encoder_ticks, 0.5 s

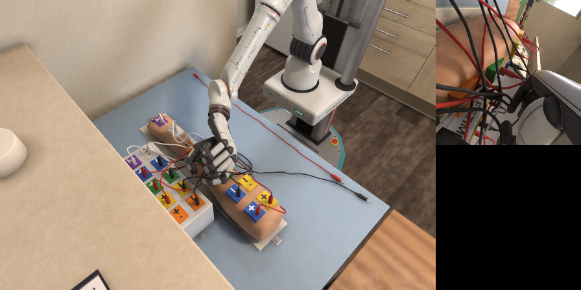R joints -3 21 112 111 56 122, 790 173 165, 98 5 -21, -4 100 5, 7, tips 25 46 155, 25 87 157, 9 62 103, -14 58 89, -31 56 83. Torso joints 361. Base. Camera 1013 553 860, -39 -48 -79, -74 67 -3
2014,2284,3323,3310,2683,3435,7,25,46,155,25,87,157,9,62,103,-14,58,89,-31,56,83,361,0,0,2048

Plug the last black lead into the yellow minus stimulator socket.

1981,2158,3370,2985,2650,3394,8,25,45,155,25,88,156,8,62,105,-14,57,93,-30,56,85,361,0,0,2048
